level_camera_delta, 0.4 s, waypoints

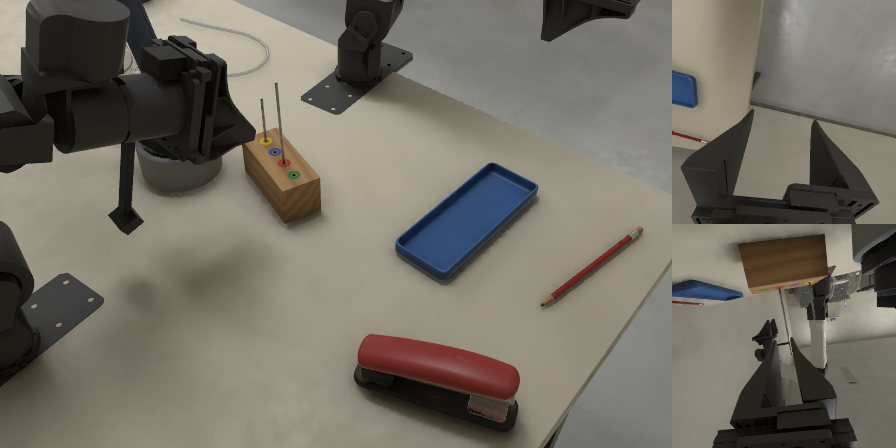R -100 428 575, 69 30 65, -69 1 73, 18. L 282 427 807, 2 100 2, 60 -3 80, 75. Camera 555, 0 70 72, 100 0 0

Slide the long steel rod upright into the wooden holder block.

R489520479495502512500 L500500500
